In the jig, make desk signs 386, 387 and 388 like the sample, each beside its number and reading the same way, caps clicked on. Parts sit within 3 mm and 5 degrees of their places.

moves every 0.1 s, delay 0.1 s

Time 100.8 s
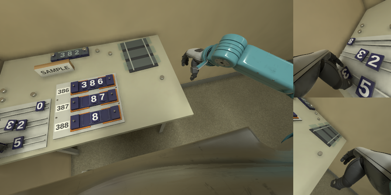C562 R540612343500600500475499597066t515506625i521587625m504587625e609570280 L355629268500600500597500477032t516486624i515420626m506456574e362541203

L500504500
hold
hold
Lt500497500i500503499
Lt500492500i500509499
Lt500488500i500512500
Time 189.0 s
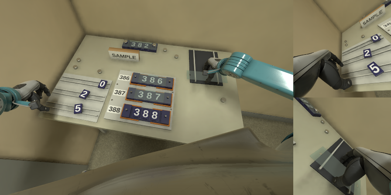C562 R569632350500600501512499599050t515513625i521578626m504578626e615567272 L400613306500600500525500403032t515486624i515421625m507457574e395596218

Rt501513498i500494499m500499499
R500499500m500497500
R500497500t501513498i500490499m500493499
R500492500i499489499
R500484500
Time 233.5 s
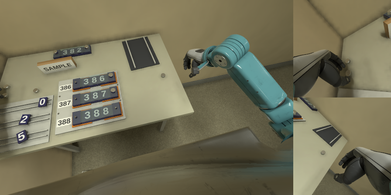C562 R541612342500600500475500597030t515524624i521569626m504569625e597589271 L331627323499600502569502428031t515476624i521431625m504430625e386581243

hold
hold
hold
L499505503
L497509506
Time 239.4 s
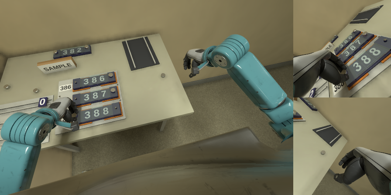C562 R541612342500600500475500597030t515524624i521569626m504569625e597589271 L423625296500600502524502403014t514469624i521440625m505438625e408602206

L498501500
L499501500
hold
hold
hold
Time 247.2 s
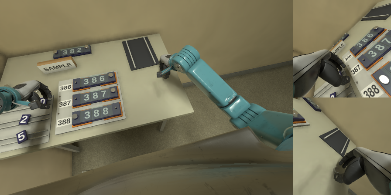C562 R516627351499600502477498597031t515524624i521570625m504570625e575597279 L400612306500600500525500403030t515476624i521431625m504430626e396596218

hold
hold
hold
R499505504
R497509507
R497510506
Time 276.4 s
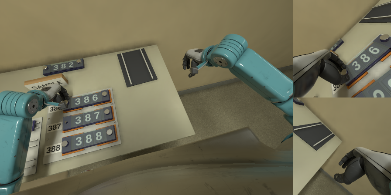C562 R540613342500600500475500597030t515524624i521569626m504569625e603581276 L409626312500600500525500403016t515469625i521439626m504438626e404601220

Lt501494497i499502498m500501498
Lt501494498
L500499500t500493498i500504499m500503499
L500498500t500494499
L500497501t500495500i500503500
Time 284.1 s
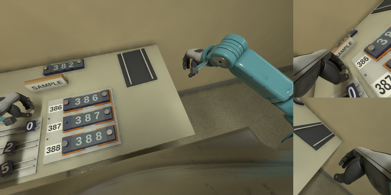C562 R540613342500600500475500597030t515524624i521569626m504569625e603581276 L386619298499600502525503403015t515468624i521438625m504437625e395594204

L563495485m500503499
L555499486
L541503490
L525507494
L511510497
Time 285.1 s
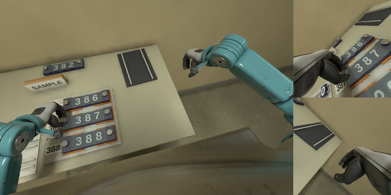C562 R540613342500600500475500597030t515524624i521569626m504569625e603581276 L415621290500600502525502403015t514468624i521438626m504437625e407600199

hold
L500505500
L500509500
L500509500
L500506500
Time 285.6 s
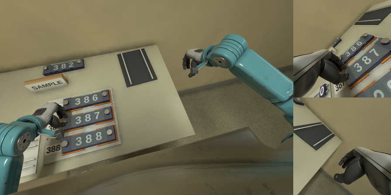C562 R540613342500600500475500597030t515524624i521569626m504569625e603581276 L415623290500600502525502403015t514468624i521438626m504437625e407600198

L500504500
hold
L500501500
L501501499
L500501499
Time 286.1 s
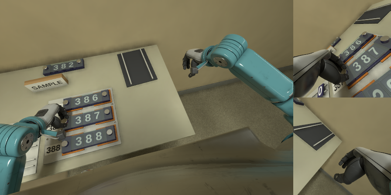C562 R540613342500600500475500597030t515524624i521569626m504569625e603581276 L415625290500600502525502403015t514468624i521438626m504437625e408600198

hold
L499501500
L500501501
hold
hold
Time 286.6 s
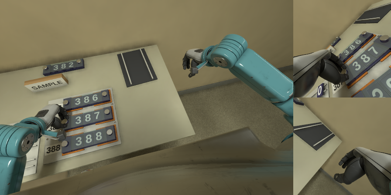C562 R540613342500600500475500597030t515524624i521569626m504569625e603581276 L415625290500600502525502403015t514468624i521438626m504437625e408600198

L500500500
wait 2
Lt500497499i500501499m500501499
Lt500501500i500501500m500501500
Li500499500m500499500
Lt500502500i500498500m500498500
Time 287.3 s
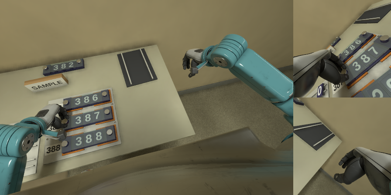C562 R540613342500600500475500597030t515524624i521569626m504569625e603581276 L415625290500600502525502403017t514469625i521438626m503437625e408600198

Lt500502500i500497500m500497500
Lt500503500i500497500m500497500
Lt501506500i500494500m500495500
Lt501505500
Lt501503500i500497500
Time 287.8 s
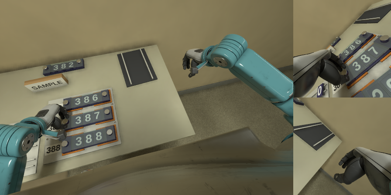C562 R540613342500600500475500597030t515524624i521569626m504569625e603581276 L415625290500600502525502403026t514474625i521432626m503432625e408600198

Lm501499500
L500497500
L500492500
L497491507499500500500
L492494519498500500500
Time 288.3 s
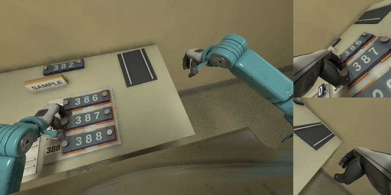C562 R540613342500600500475500597030t515524624i521569626m504569625e603581276 L415623290500600502525502403030t515476625i521431626m504430625e407600200

L492499521
L496504512
L499506502
L500506499
L500508500
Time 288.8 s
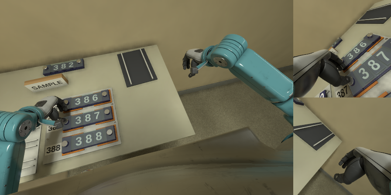C562 R540613343500600500475500597030t515524624i521569626m504569625e603581276 L412623297500600501525501403030t515475624i521431626m504430625e406601206

L500509500
L500509499
hold
L499507499
L499502499
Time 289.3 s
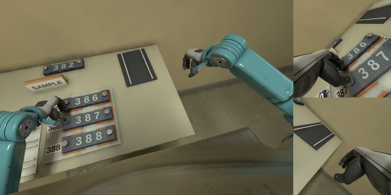C562 R540613343500600500475500597030t515524624i521569626m504569625e603581276 L412624297500600500525500403030t515476624i521431626m504430625e406601207

L500499499t500499500
L500496500
L503496493
L506498482500500500500
L507504480
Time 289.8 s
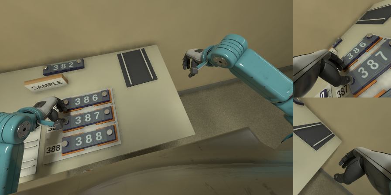C563 R540613342500600500475500597030t515524624i521569626m504569625e603581275 L413622293500600500525500403029t515475624i521431626m504430625e406601203

L504509489t500501500
L501510497
L500508500
hold
hold
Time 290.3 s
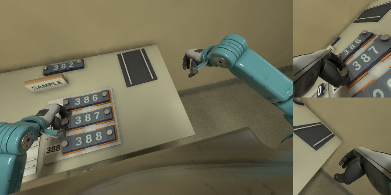C562 R540613342500600500475500597030t515524624i521569626m504569625e603581276 L414626290500600500525500403030t515476624i521431626m504430625e408600199

hold
Lt500494500i500506500m500506500
Lt500489500i500512500m500511500
Lt500488500m500512500
Lt500496499i500503499m500501499
Lt501495498i499502498m500499499
hold
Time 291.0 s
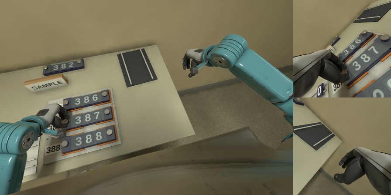C562 R540613342500600500475500597030t515524624i521569626m504569625e603581276 L414626290500600500525500403016t515470625i521438626m504438626e408600199

Lt501492498i500506499m500504499
L500498500t500494499
L500497500t500495499i500505499
L500497500
Lt500494499m500502500
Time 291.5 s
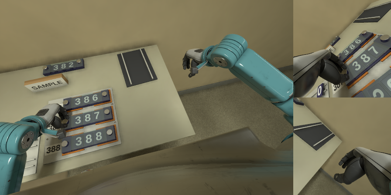C562 R540613342500600500475500597030t515524624i521569626m504569625e603581276 L414625290500600500525500403015t515469624i521439626m504439625e407600199

hold
L500499500
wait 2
L500501500
L500503500
L500503500
hold
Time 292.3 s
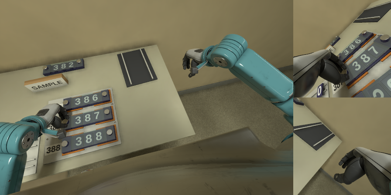C562 R540613342500600500475500597030t515524624i521569626m504569625e603581276 L414626290500600500525500403015t515469625i521439625m504438626e408600199

L500501500
hold
hold
Lt500493498
Lm500503498
hold
L500501500
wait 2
Lt500496500i500502500m500501500
Lt500501500i500501500m500501500
Li500499500m500499500
Lt500502500i500498500m500498500
Lt500502500i500497500m500497500
Lt500503500i500497500m500497500
Lt500508500i500491500m500492500
Lt500512500i500487500m500487500
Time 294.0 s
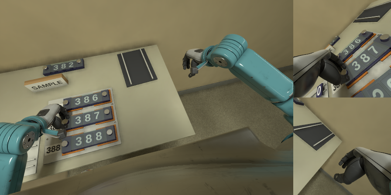C562 R540613342500600500475500597030t515524624i521569626m504569625e603581276 L414626290500600500525500403025t515474625i521434626m504434625e408600199

Lt500516500i500483500m500483500
Lt501513500i500486500m500486500
hold
hold
hold
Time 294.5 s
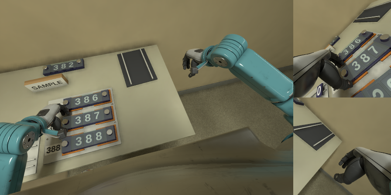C562 R540613342500600500475500597030t515524624i521569626m504569625e603581276 L414626290500600500525500403060t515491625i521416626m504416625e408600199

hold
L500499500
L500498500
L500493500
L499483500
L496476504
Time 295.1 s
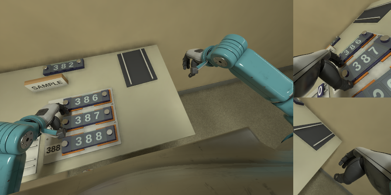C562 R540613342500600500475500597030t515524624i521569626m504569625e603581276 L414623290500600500525500403060t515491625i521416626m504415625e407600200

L492474509
L486470516
L482466521
L479464524
L478465525
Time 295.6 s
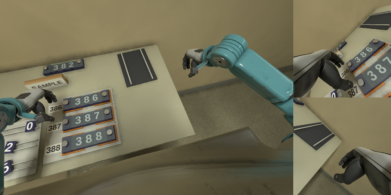C562 R540613342500600500475500597030t515524624i521569626m504569625e603581276 L407606299500600500525500403060t516491625i521416626m504415625e399598217

L481472522
L486483516
L492492509
L496497504
hold
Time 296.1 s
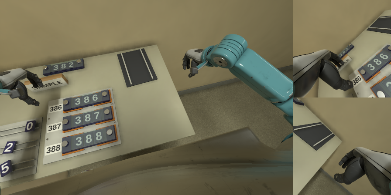C562 R540613342500600500475500597030t515524624i521569626m504569625e603581276 L400598306500600500525500403060t516491625i521416626m504415625e395594228

hold
hold
hold
hold
hold
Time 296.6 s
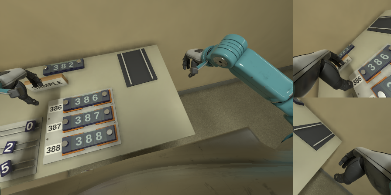C562 R540613342500600500475500597030t515524624i521569626m504569625e603581276 L400598306500600500525500403060t516491625i521416626m504415625e395594227

hold
hold
hold
hold
hold
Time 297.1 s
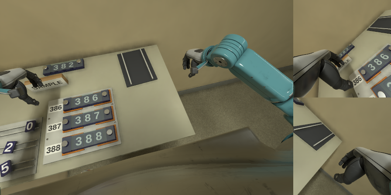C562 R540613342500600500475500597030t515524624i521569626m504569625e603581276 L400598306500600500525500403060t516491625i521416626m504415625e395594227

done
